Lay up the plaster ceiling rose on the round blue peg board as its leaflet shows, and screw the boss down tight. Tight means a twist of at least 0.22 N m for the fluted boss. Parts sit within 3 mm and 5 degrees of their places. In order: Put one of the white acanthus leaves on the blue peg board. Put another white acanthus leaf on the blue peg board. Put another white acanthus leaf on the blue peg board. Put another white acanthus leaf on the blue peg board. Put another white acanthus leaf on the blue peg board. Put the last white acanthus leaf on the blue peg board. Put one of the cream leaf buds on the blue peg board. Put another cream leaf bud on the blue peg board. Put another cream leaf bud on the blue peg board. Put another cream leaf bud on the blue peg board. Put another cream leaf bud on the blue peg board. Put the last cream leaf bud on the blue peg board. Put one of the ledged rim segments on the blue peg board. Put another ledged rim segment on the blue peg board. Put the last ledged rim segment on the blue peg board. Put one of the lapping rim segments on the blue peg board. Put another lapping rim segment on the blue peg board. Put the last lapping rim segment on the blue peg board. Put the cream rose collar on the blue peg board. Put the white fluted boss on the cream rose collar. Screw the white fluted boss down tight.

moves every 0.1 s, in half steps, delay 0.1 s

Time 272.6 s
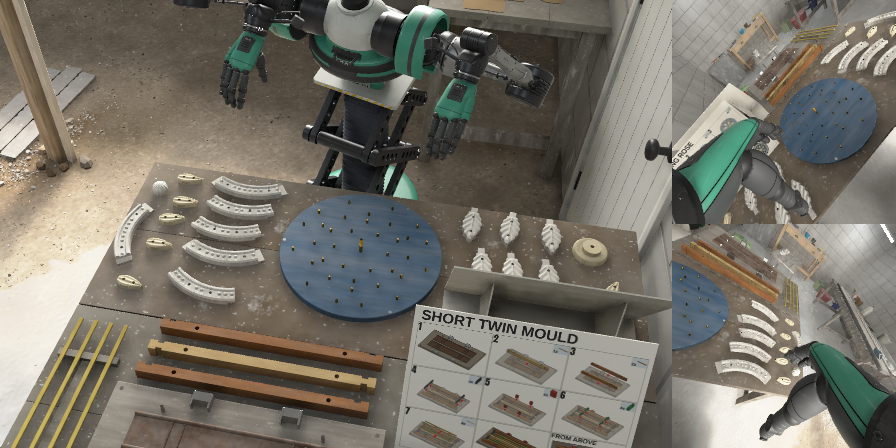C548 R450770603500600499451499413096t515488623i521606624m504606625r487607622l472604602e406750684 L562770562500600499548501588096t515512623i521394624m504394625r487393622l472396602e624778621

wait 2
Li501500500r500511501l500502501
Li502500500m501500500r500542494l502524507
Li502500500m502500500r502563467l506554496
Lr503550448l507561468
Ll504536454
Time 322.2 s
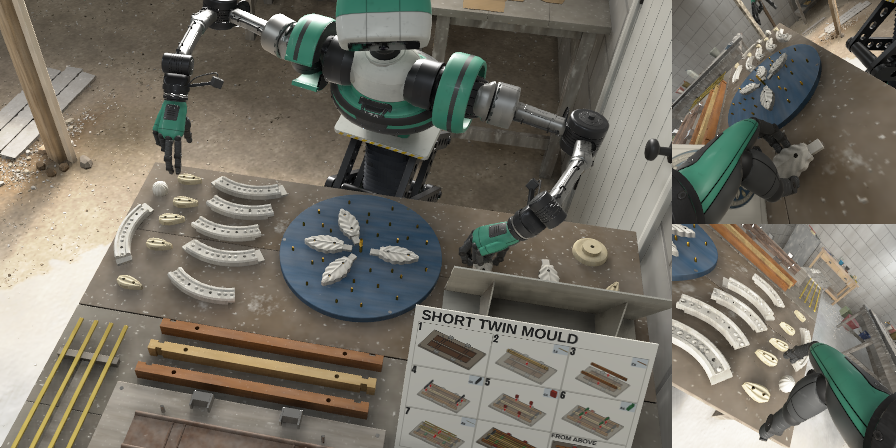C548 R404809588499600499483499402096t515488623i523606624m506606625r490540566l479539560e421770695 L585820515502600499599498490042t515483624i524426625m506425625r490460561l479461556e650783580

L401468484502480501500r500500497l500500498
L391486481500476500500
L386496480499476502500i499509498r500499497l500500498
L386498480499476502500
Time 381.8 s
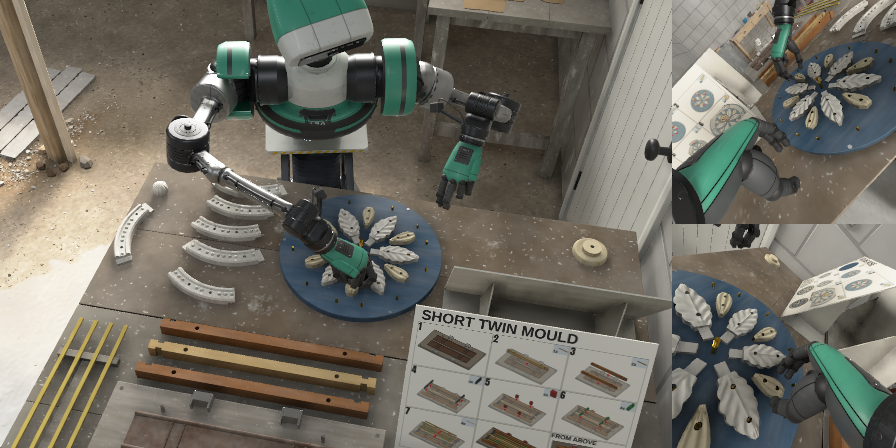C548 R511819496502600500598498481033t515522624i524571625m506571625r490540564l479539559e420768550 L570805550500600499543501590046t515484625i524422626m506423626r490460566l478461559e611809630

R464492509500498500500t500494500i500507500m500506500r500500502 L463498508500526500500e491514471
R424486520500494500500 L424500517500550500500
R394484525500492500500 L399500524500566497500
R384490528500492500500e402502538 L392500524498570499500
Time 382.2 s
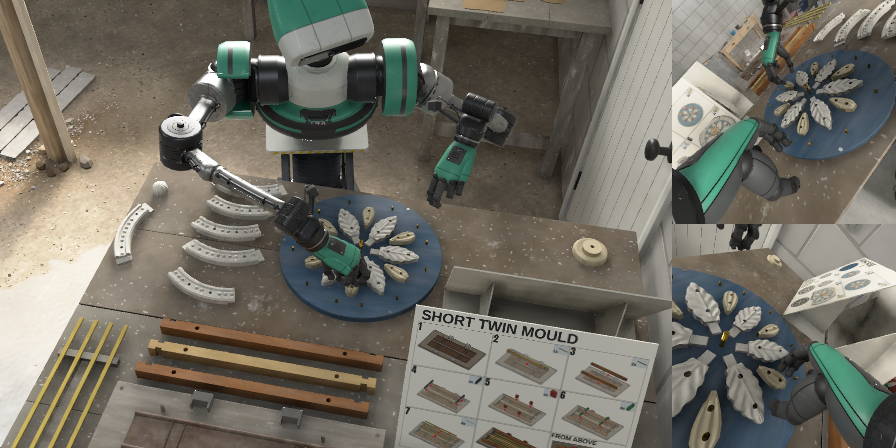C548 R502817498502600500599498483044t514517624i524577625m506577625r490540566l478539559e408768553 L560805552500600500562500578046t515484625i524422626m506423626r490460566l478461559e610811622

R384498528502492501500e407502544 L392500524499570502500
R386500529502492501500e411506549 L397502525500570503500
R384498528502492501500e418508552 L397502525500570503500
R384500528502492501500e422510558 L395502523500570503500
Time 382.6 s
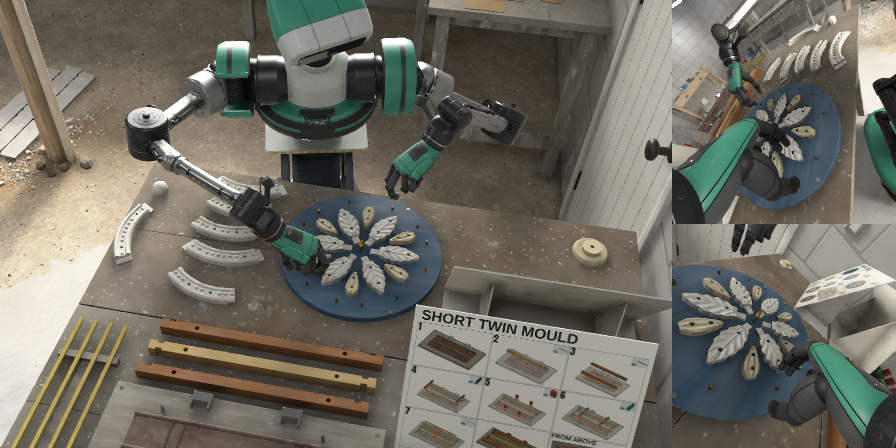C548 R481816504502600499599498487046t514517624i524578625m506577625r490540566l478539559e394769560 L542805556501600499589500546046t515484625i524422626m506423626r490460566l478461559e612804615

R383498527502492501500e431508559 L392500524500570503500
R381502529502492501500e437510561 L392502524502570501500
R383498527500492500500 L395502523499570502500
R384498528502492501500 L395504523499570502500
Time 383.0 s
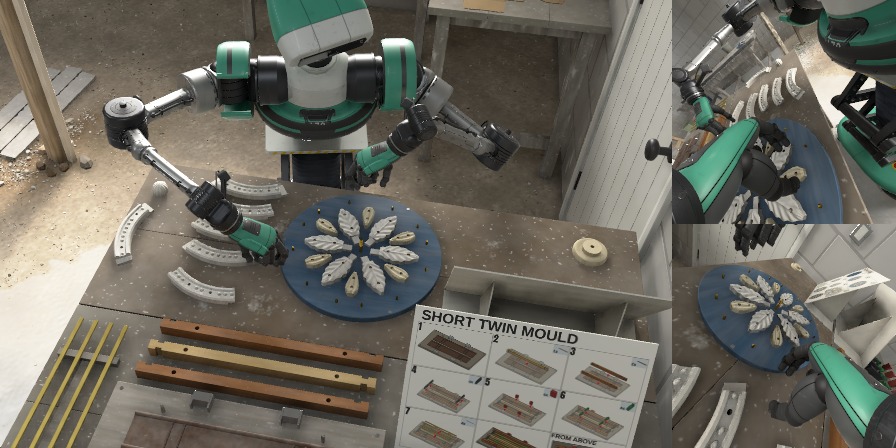C548 R458816509501600499600499492046t514517624i524578625m506577625r490540566l478539559e380771573 L521806561500600500600500499046t515484625i524422626m506423626r490460566l478461559e601808592

R384500528502492501500 L395504523500570503500
R384498528502492501500 L395504523502568501500e396496411
R383500530502492501500 L395506523500568500500e401478422
R383498527500492503500 L397508525499568502500e399466431
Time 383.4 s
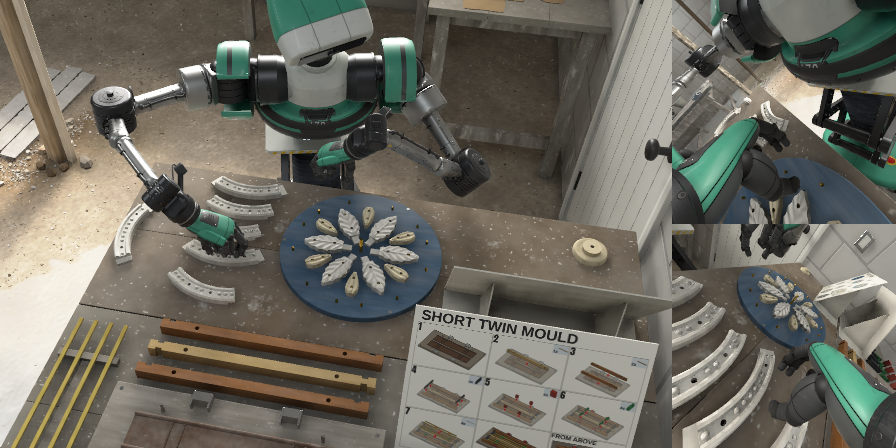C548 R435816515501600500600499498046t514517624i524578625m506577625r490540566l478539559e370773586 L499807566500600500587500451046t515484625i524422626m506423626r490460566l478461559e580810572

R383498527499492502500 L397508525499570502500e398458440
R383500527500492500500 L398512523500568503500e398446447
R383500527502492501500 L396516522500568503500e396430456
R384500528502492501500 L399522521500566503500e394424466
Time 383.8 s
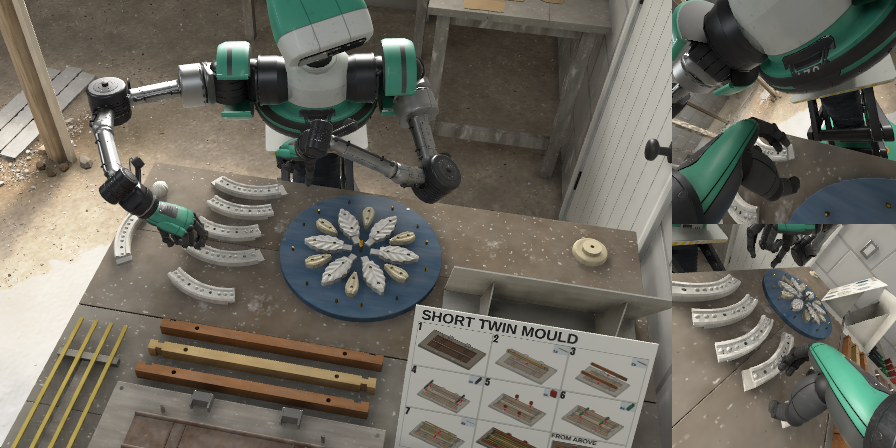C548 R411816521501600499600499503046t514517624i524578625m506577625r490540566l478539559e365775597 L478809571500600500554500416046t515484625i524422626m506423626r490460566l478461559e559801559

R384498528502492501500 L407530520499560502500e396430480
R384500528500492503500 L422538516499552502500e408446491
R392502524499494502500 L451536510499534502500e442466498
R406510522499494502500 L479532505e478484499
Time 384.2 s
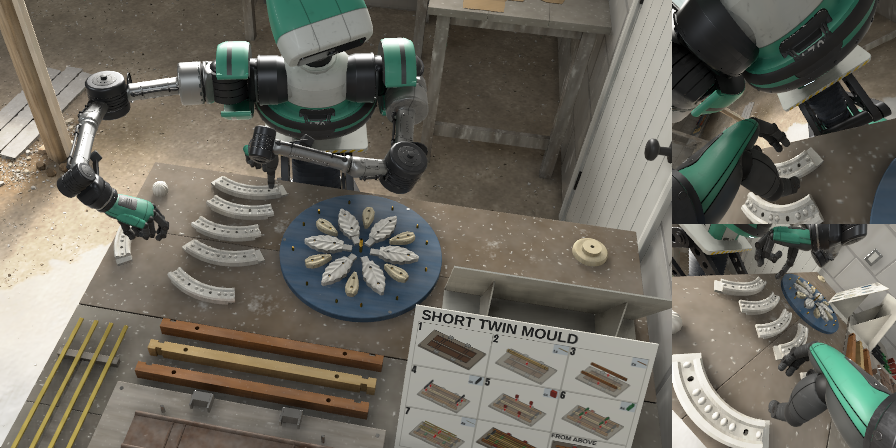C548 R388816527500600499600500508046t514517624i524578625m506577625r490540566l478539559e363776604 L459815575500600500514500401046t515484625i524422626m506423626r490460566l478461559e538787555

R436514514 L497520500e500490500
R467520508 Le506488499
R488516504502498501500
L500500500500500500500
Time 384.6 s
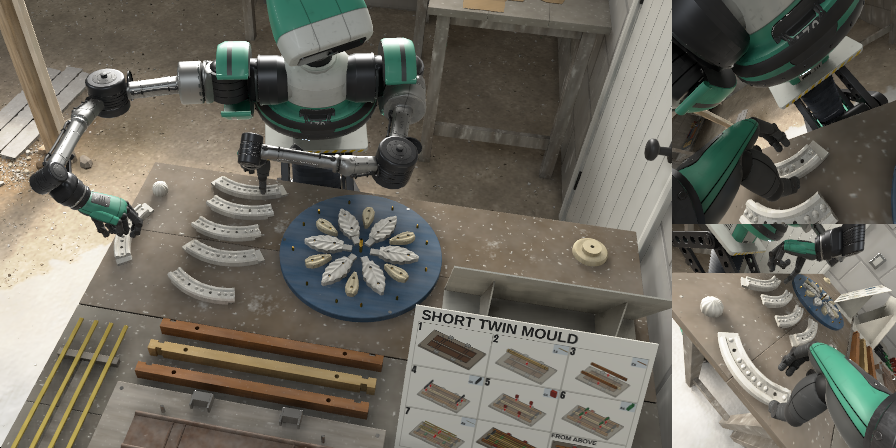C548 R374820531500600499599500511046t514517624i524578625m506577625r490540566l478539559e363776606 L457819576500600500508500400046t515484625i524422626m506423626r490460566l478461559e536784555

hold
hold
hold
R500500500
L500500500
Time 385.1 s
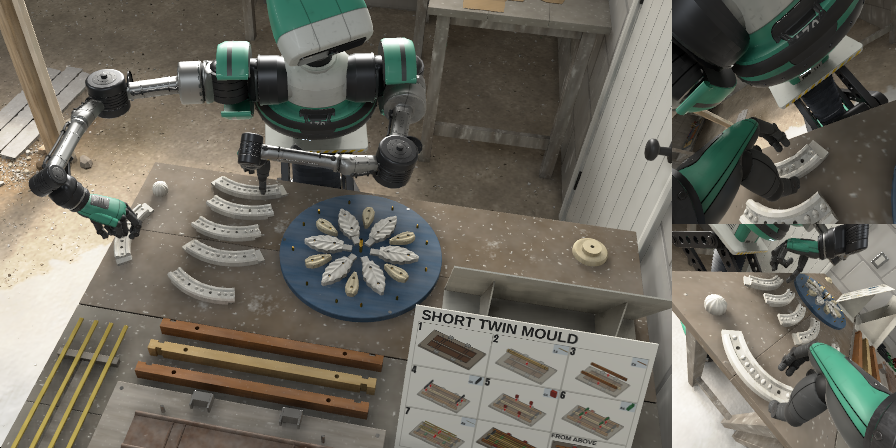C548 R374820531500600499599500511046t514517624i524578625m506577625r490540566l478539559e363776606 L456819576500600500508500400046t515484625i524422626m506423626r490460566l478461559e536784555

R500500500 L500510500e501498498
L500520500500502500500e503494500
L500528500e504490498
L500530500t500494500i500504500m500503500e506484499
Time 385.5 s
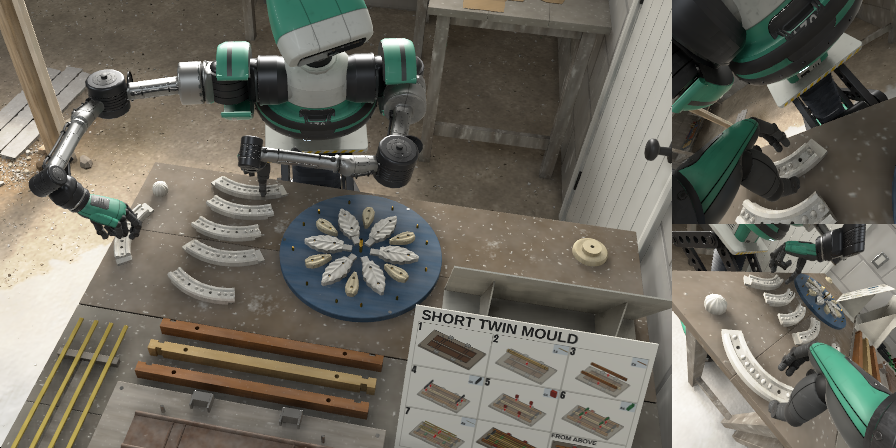C548 R374820531500600499599500511046t514517624i524578625m506577625r490540566l478539559e363776606 L456822576500600500507500400046t515484625i524422626m506423626r490460566l478461559e536783555

L500530500t500492500i500506500m500506500e506492499
L500520500t500492500i500507500e504500501
L502512501t500494499i500507499m500506499e503506500
Lt500494499i500504499m500503499e503502500
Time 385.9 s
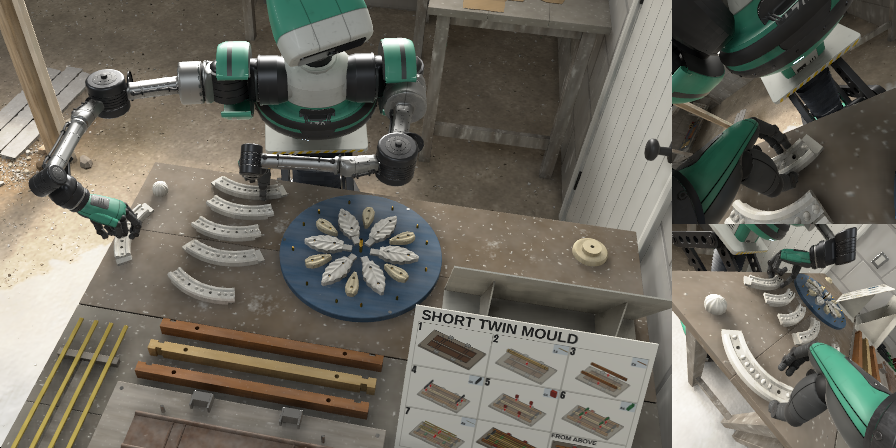C548 R374820531500600499599500511046t514517624i524578625m506577625r490540566l478539559e363776606 L456827576500600500507500400033t515476625i524428626m506428626r490460566l478461559e536782555

L500502500t501488497i499507498m500505498r500500499
Lt503476492i498512497m500511496r500500497l501500498
Lt504465487i498518495m499516494
Lt504467487i498518495r500500497l501500497
Lr500500497
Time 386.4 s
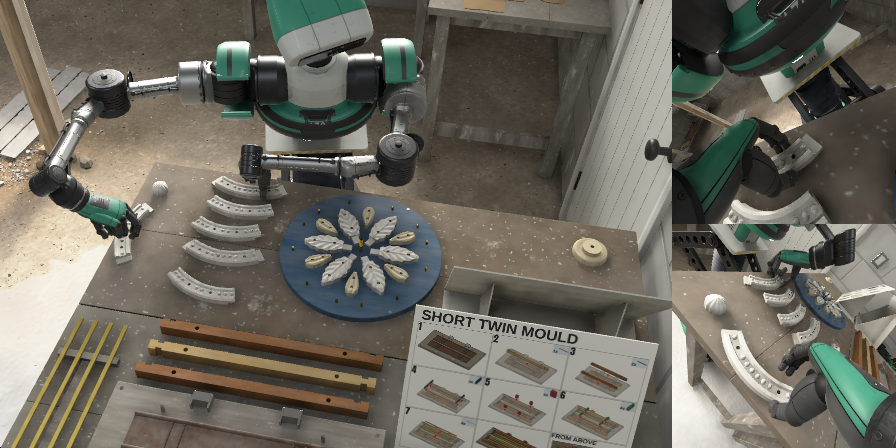C548 R374820531500600499599500511046t514517624i524578625m506577625r490540566l478539559e363776606 L456828576500600500507500400029t515474624i524430625m506429625r490460563l479460557e536782555

L500490500l500500498
L500470500r500500497l500500498
L508446496500498500500e511466498
L519422487502494501500r500499497l500499498e526452499
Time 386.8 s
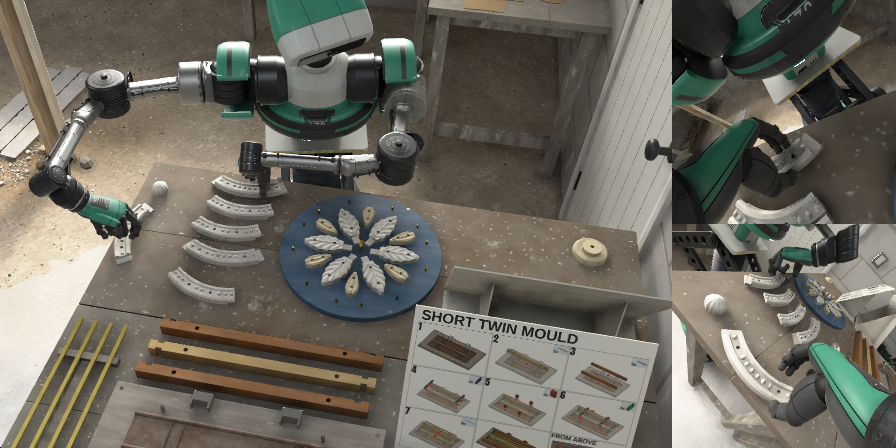C548 R374821531500600499599500511046t514517624i524578625m506577625r490540566l478539559e363776606 L456824576500600500507500400029t515474624i524430625m506429625r490460560l479460555e536781555

L541416473500486503500e548454498
L565430458500480503500r500499498l500499498e576470500
L584456444499474502500e595486504
L594476437500472500500e602498511
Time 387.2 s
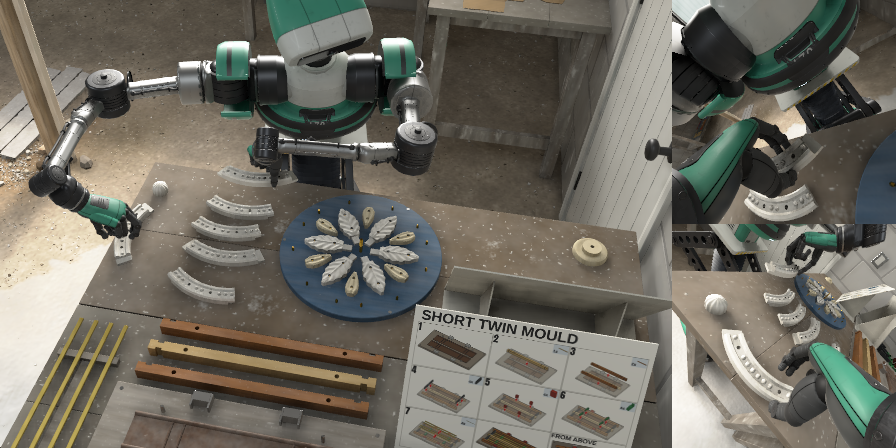C548 R374821531500600499599500511046t514517624i524578625m506577625r490540566l478539559e363776606 L466810569498600500517500401029t515474624i524430625m506429625r490459558l478459552e546773554

L598490435500470500500r500499499l500499499e604504520
L598498435502470501500e599506526
L597500436499470502500e593506532
L597500436499470502500t503468488r499499499e584506533
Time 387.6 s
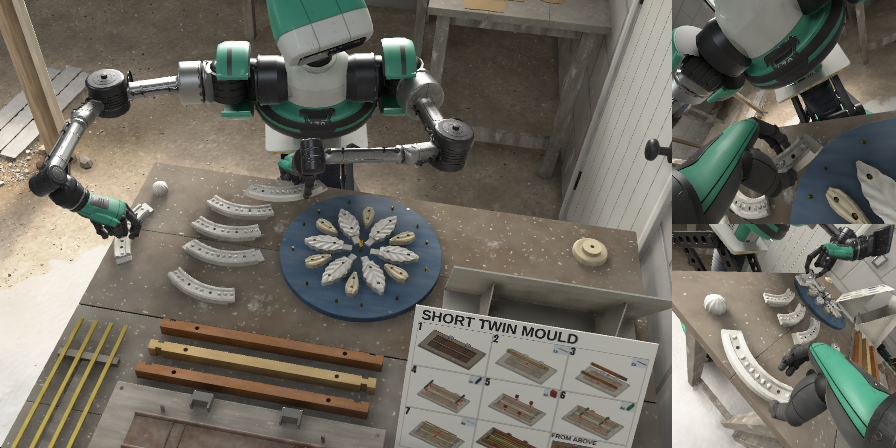C548 R374820531500600499599500511046t514517624i524578625m506577625r490540566l478539559e363776606 L485808556497600499537500407029t515474624i524430625m506429625r490458557l478458551e566773557

L596498434499470502500e575504536
L596498434499470502500e567504538
L597498436499472502500e559502537
L597500436499472502500e552496534
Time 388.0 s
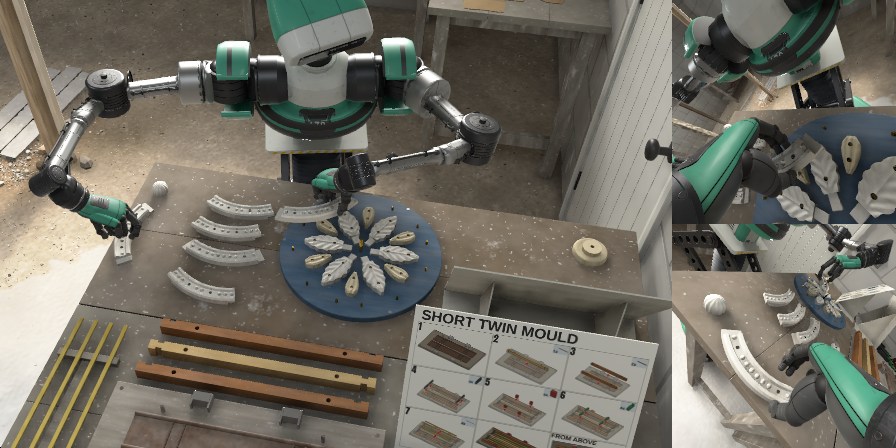C548 R374820531500600499599500511046t514517624i524578625m506577625r490540566l478539559e363776606 L505808542496600498556500417029t515474624i524430625m506429625r490457556l478458551e583774565

L598500435497470500500e546492535
L596498434497470500500e538492532
L597498436498470499500e529496525
L597500436498470499500e524500522
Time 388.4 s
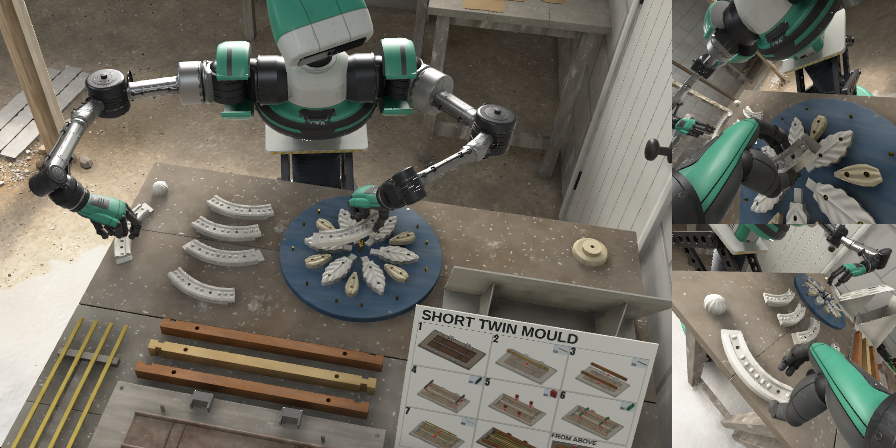C548 R374820531500600499599500511046t514517624i524578625m506577625r490540566l478539559e363776606 L526808527496600497573501432029t515474624i524430625m506429625r490457556l478458551e594774573

L596498434497470500500e519500518
L598502435497470500500e512500511
L592510440497472500500e509502509
L579524448497476500500
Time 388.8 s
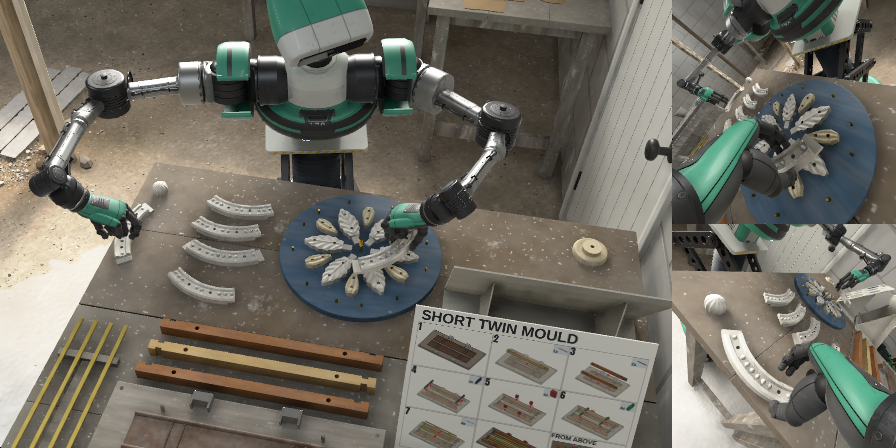C548 R374820531500600499599500511046t514517624i524578625m506577625r490540566l478539559e363776606 L544809515496600495585501447029t515474624i524430625m506429625r490457556l478458551e597774575

L557536462498482499500
L529536479
L507526493
L500514500
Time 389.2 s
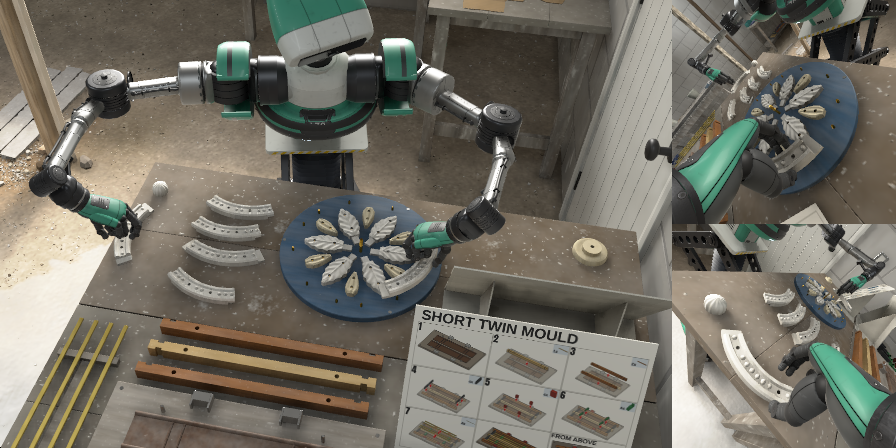C548 R374820531500600499599500511046t514517624i524578625m506577625r490540566l478539559e363776606 L553815508497600494590500456029t515474624i524430625m506429625r490457556l478458551e597776576

hold
hold
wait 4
L497498500
hold
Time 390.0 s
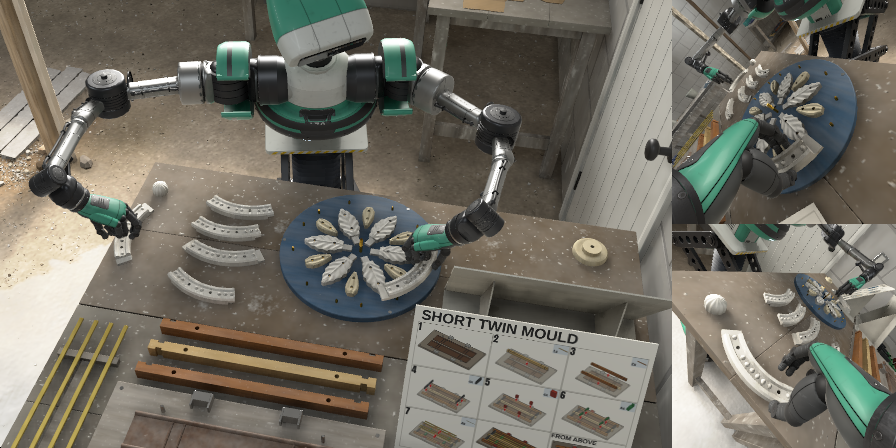C548 R374820531500600499599500511046t514517624i524578625m506577625r490540566l478539559e363776606 L553816508497600494590500456029t515474624i524430625m506429625r490457556l478458551e597777576

L499498502499500502500
hold
hold
L500498500
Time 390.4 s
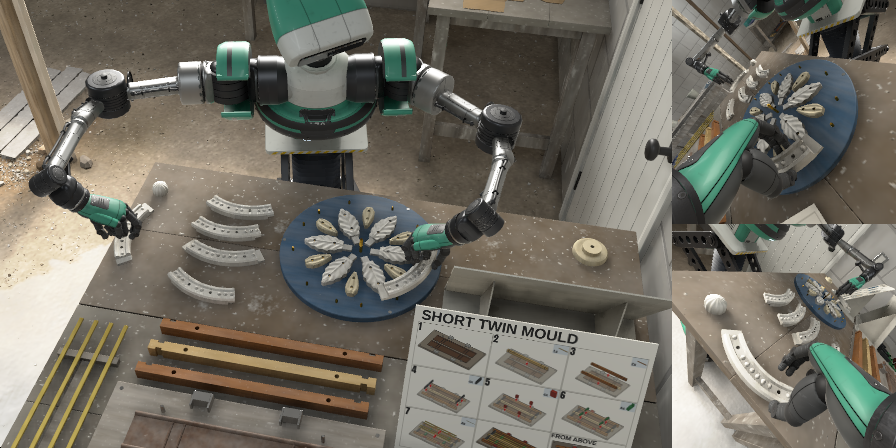C548 R374820531500600499599500511046t514517624i524578625m506577625r490540566l478539559e363776606 L553816509497600494590500456029t515474624i524430625m506429625r490457556l478458551e597777576

R500504500 L501504498501498498500
R502514501500502500500 L504516498504496498500
R503524500 L506524499506496499500
R502530501 L500522500
R500528500t501506500i500495500m500495500 L498518499500500500500
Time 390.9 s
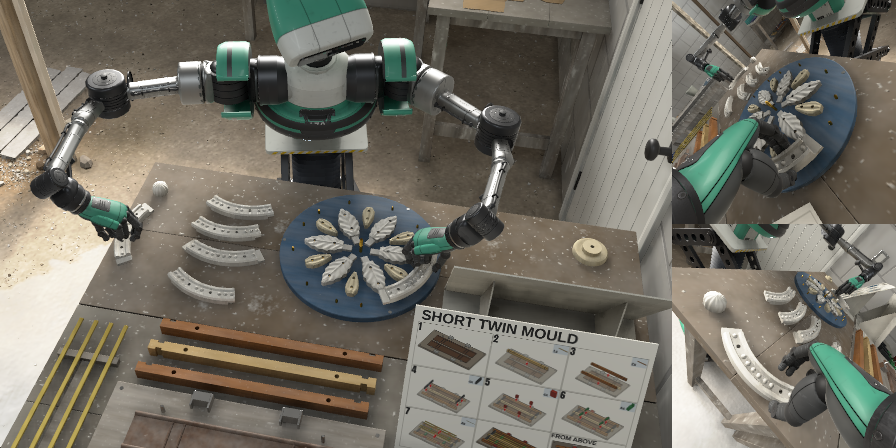C548 R374823531500600499599500511046t514517624i524578625m506577625r490540566l478539559e363777606 L554819508498600496591500458029t515474624i524430625m506429625r490457556l478458551e597778575

R499524502 L498518499
R500516500i500495500m500495500 L503514500
Rt500504500i500495500m500495500 L502508501
Rt500503500i500495500m500495500
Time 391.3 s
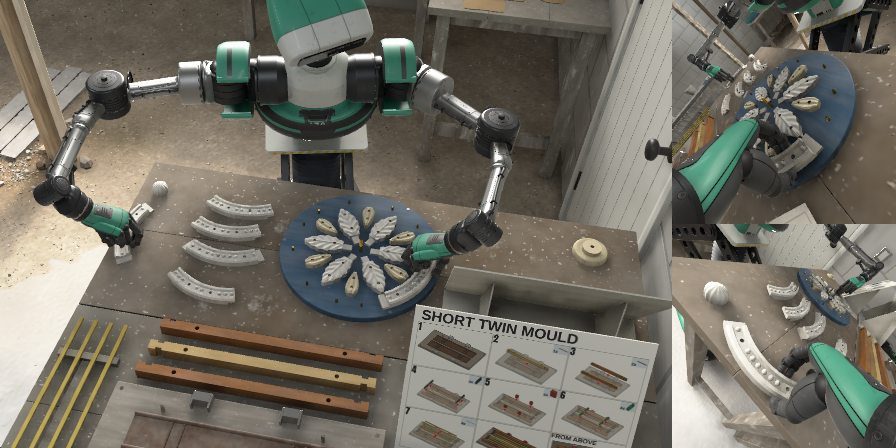C548 R374828531500600499599500511036t515522624i524573625m506573625r490540566l478539559e363777606 L554823508498600496591500457029t514474624i524430625m506429625r490457556l478458551e596779575

Rt499500500i500495500m501500500
Rt500510498i499496499m500495498r500500499
Rt502524493i499491497m500490496r500500497l501501498 Lt504474491i498515496m500513496
Rt503534488i498485495m499484494 L500500500t501490498i499506499m500505499
R500496500r500500497l501501497 Lt500501500i500499500m500499500
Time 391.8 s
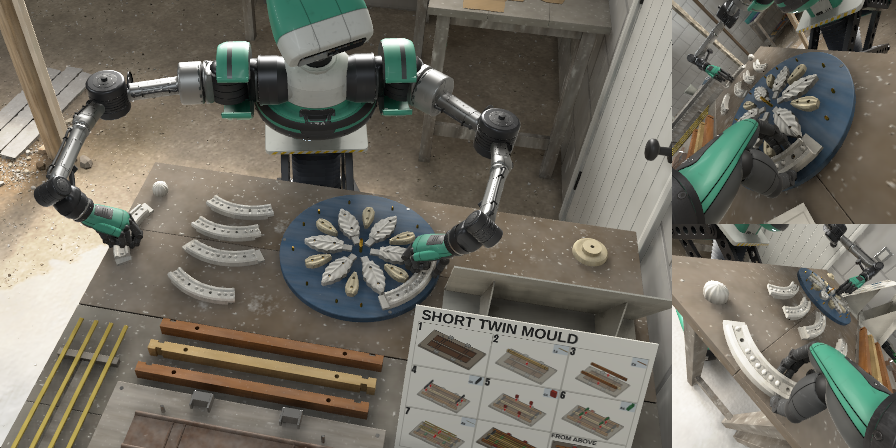C548 R374828531500600499599500511031t515524624i524570625m506570625r490540565l479539559e363777606 L554823508498600496591500458029t514474624i524430625m506429625r490457556l478458551e597779575

R502480501i498483495m499483494r500500497 Lt500501500i500499500
R508458499500502500500t504532488l500500498 L500496500t500501500i500498500m500498500
R533442492500508500500r500500497l500500498 L502494501t500501500i500498500m500498500
R562438482502516501500 L502490501t500505500i500495500m500495500r500500501l500500501
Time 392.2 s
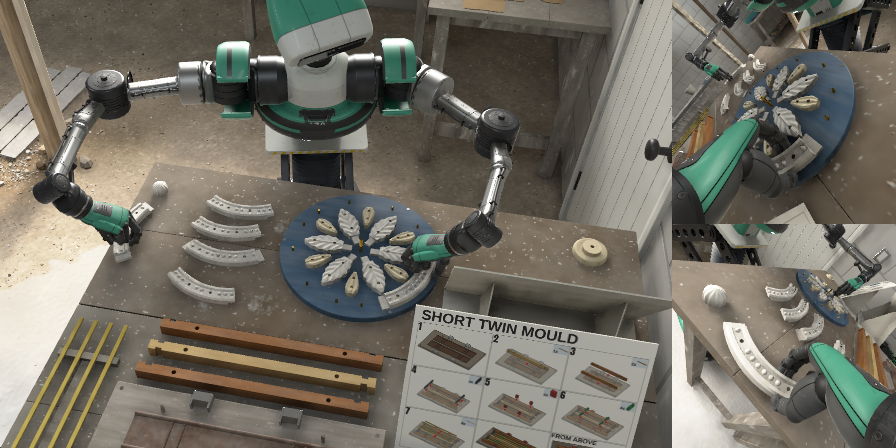C548 R375825531500600499599500510029t515525624i524569625m506569625r490540561l479540556e363777606 L554823508498600496591500458034t515476624i524427625m506427625r490457556l478458551e596780575

R591450476502522501500r500501497l500501498 L502480501t500506500i500496500m500496500r500500503l501502503
R608470476502526501500 L502466501500498500500t500504500i500499500m500499500r500501503l501503504e502482501
R618488479501528498500t503532488r500501498l500501498 L507448505500482500500t501504500i499499500m500498500r500502506l500501504e516476516
R620494483501530498500 L514436512501462498500m500499500r500501504l500500503e532474535
